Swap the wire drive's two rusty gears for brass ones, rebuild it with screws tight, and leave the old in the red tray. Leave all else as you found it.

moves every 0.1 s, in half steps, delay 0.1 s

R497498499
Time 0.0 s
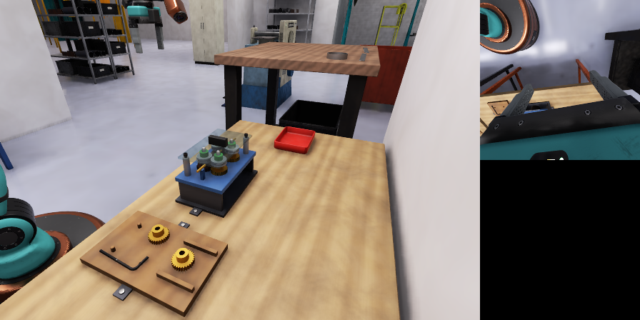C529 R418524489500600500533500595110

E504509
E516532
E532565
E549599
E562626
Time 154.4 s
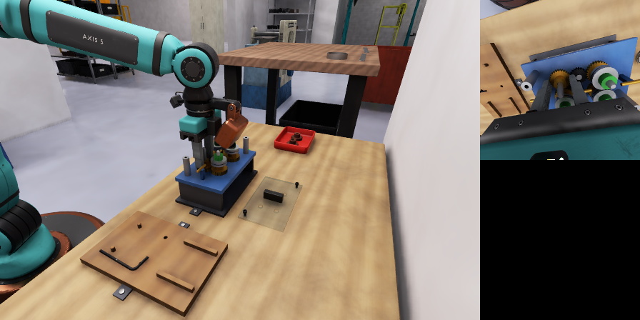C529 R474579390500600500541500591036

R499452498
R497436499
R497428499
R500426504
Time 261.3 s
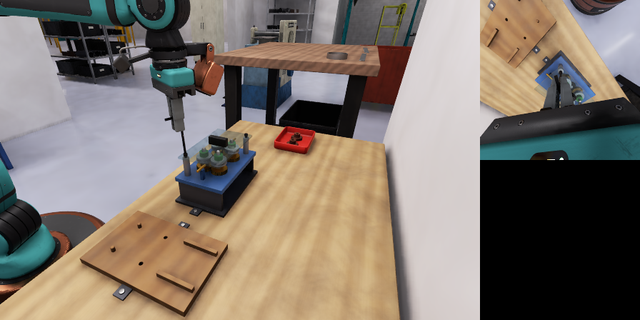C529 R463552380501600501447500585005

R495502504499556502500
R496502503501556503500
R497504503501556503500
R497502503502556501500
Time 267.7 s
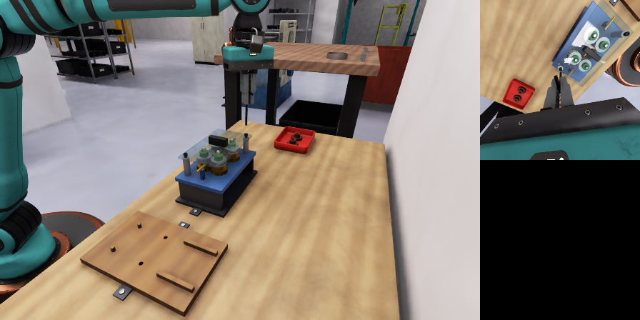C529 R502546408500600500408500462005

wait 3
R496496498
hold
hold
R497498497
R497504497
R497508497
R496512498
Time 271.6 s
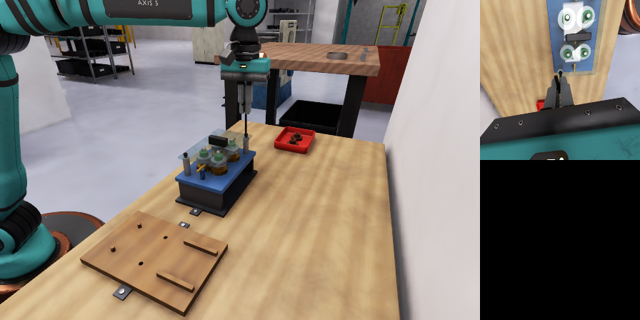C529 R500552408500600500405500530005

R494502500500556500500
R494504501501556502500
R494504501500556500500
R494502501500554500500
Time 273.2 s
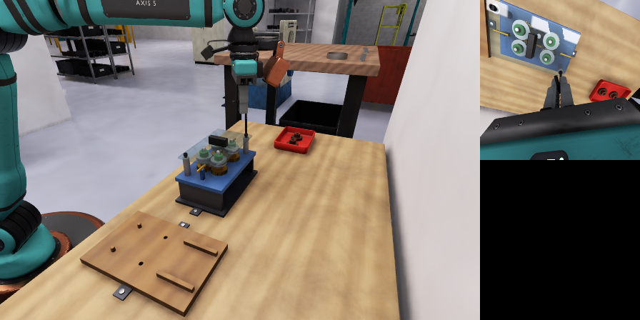C529 R499552410501600500494500600005

R496500502500556502500
R496500502500554502500
R496502502500554502500
R496502503498554500500
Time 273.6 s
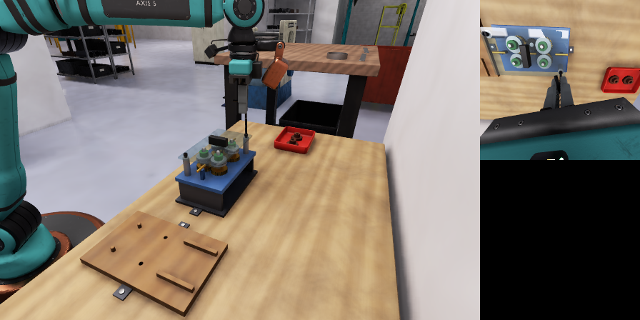C529 R499552410501600501523499597005

R499502502498556500500
R499502503499556503500
R499500503501556502500
R499502503501556502500
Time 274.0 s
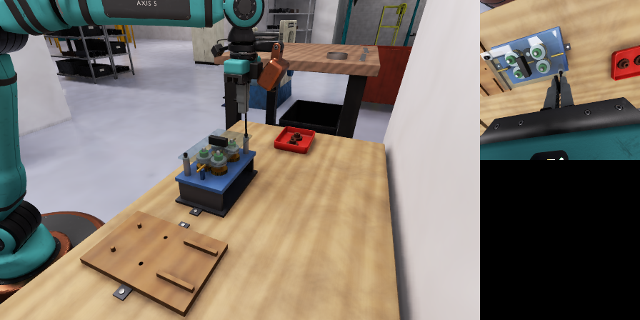C529 R499552411501600500547500588005

R499500503500556500500
R499498503500556500500
R500498503500554500500
R500500503500554500500
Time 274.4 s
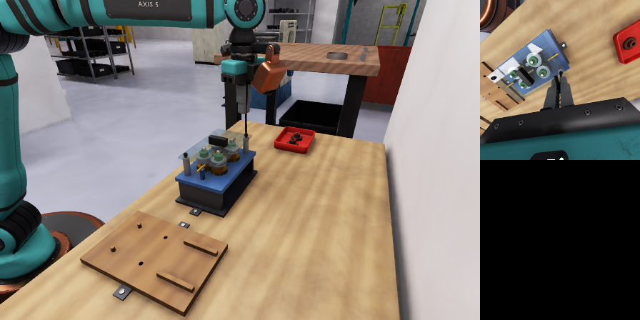C529 R499553411500600500574500568005

R501502501500554500500
R502502501500556500500
R502502501499556502500
R502502501499556502500
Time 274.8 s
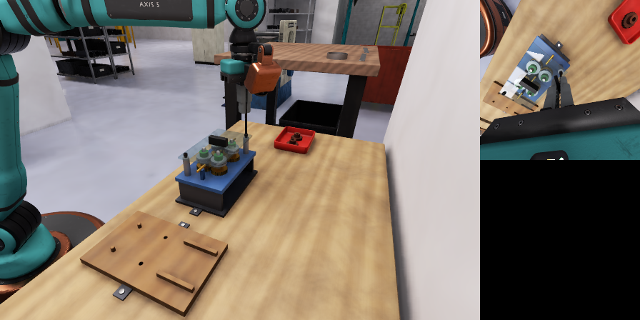C529 R500553412501600500588499547005

R502502501500556500500
R501502498500552500500
R501502498500542500500
R500502498500532500500
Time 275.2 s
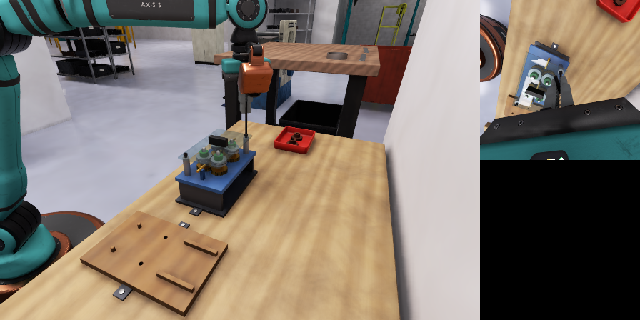C529 R500553412501600500598499521005

R498502498500524502500
R498502498500522500500
R498502498500520500500
R498502498498520500500
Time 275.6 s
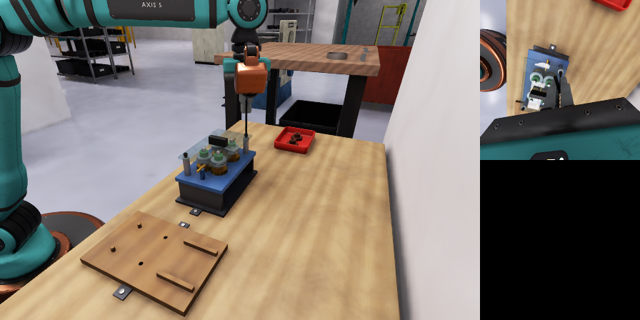C529 R500553412500600500600500509005

R498502498498520502500
R498502498498522502500
R498502498500522502500
R498504498500522500500
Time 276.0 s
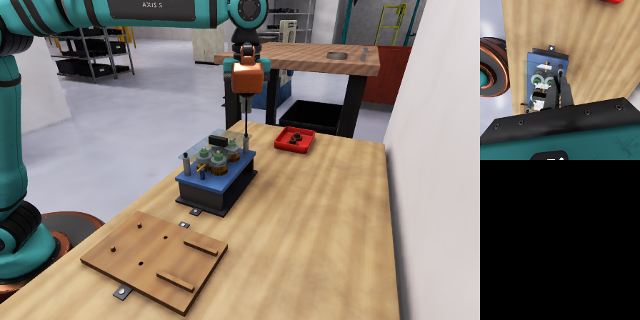C529 R501553412500600500600500497005

R498496498500500500500
hold
hold
hold
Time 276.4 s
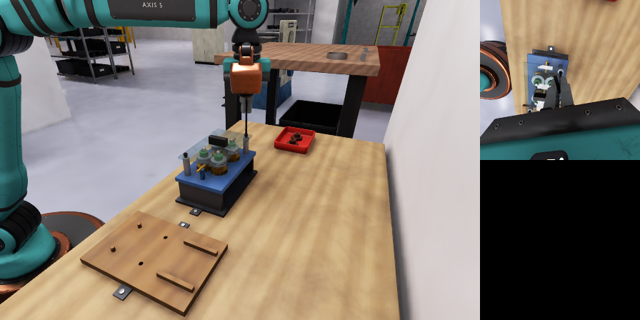C529 R501553412500600500600500497005

hold
hold
R496496500498492500500
R496496500498484500500
hold
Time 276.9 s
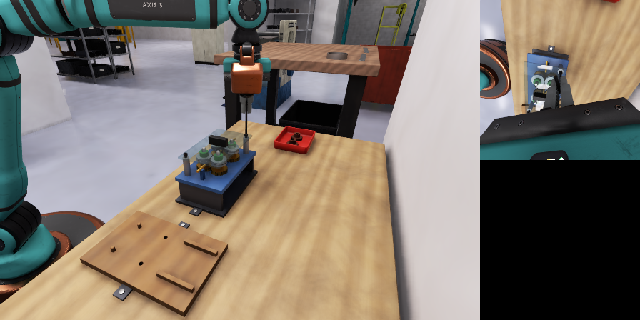C529 R501553412500600500600500498005

R496494500500490500500
R496488498
R496482498
R498470498
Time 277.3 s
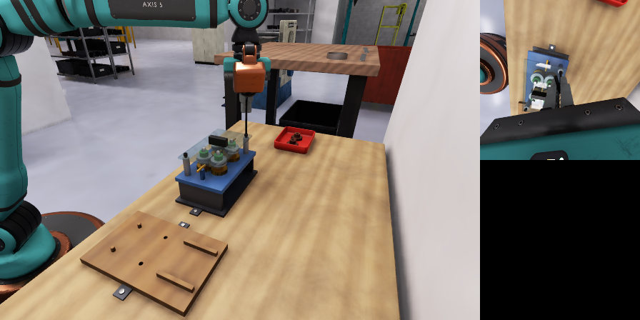C529 R501552412500600499600500505005

R496460496
R491450488500498500500
R479446471
R461454442502494500500
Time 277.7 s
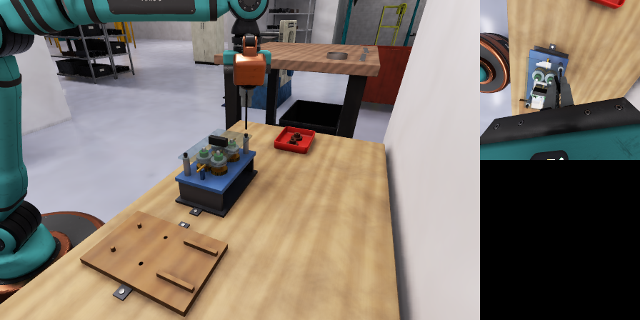C529 R500547412500600500600500505005

R445466413502492500500
R431480390502490500500
R423488378500490500500
R421494375500490500500
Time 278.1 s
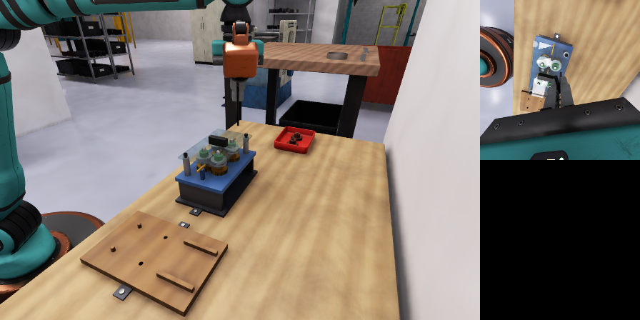C529 R494542401500600501600500509005

R420496373500490500500
R420496374500490500500
R420496373500490500500
R419496373500490500500
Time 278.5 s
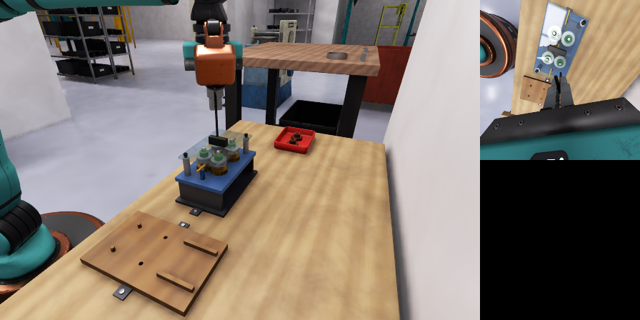C529 R482541382500600501599500514005

R418498374500488500500
R420498375500488500500
R419498375498488500500
R420496373498490500500
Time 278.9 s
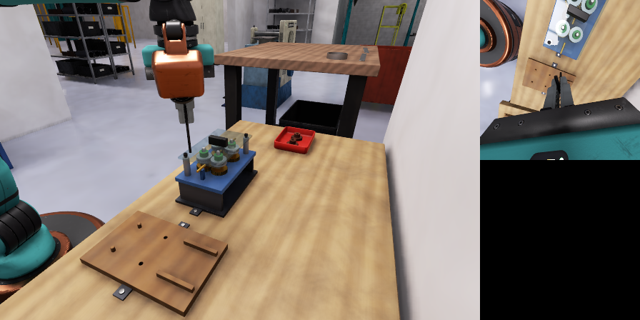C529 R470541362500600502598500520005

R421500376500490500500
R423510381500490500500
R430530392500490500500
R444562413
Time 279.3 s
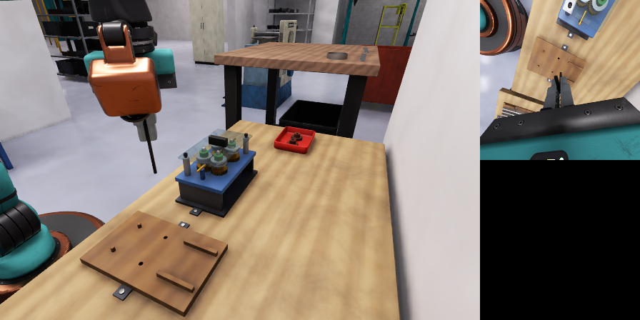C529 R457542341500600502597499526005

R459594437
R475618464
R486632483
R493634494500498500500
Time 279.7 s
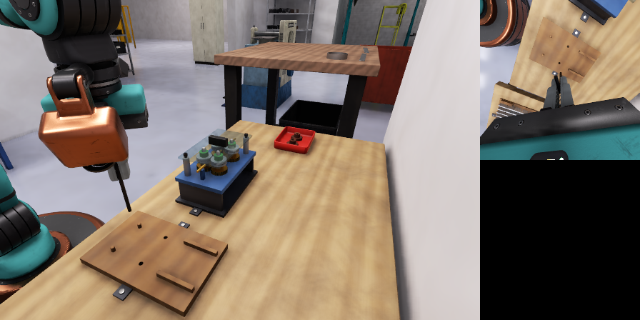C529 R451554332500600502596499528005

R498628499
R498604501
R498576501
R498544501
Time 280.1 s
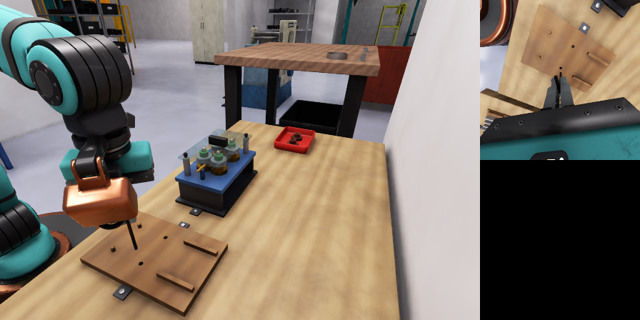C529 R450576331500600503596499529005

hold
hold
R499500502
hold
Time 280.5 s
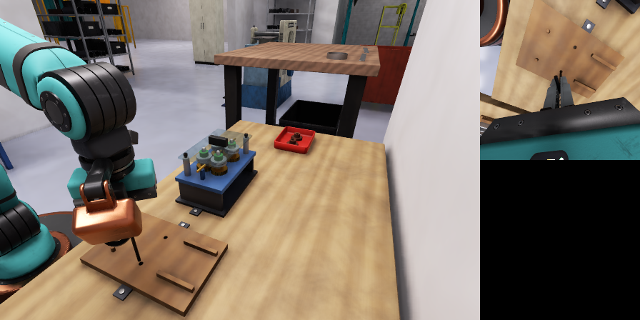C529 R450580331500600503596499529005

hold
hold
hold
R499498504
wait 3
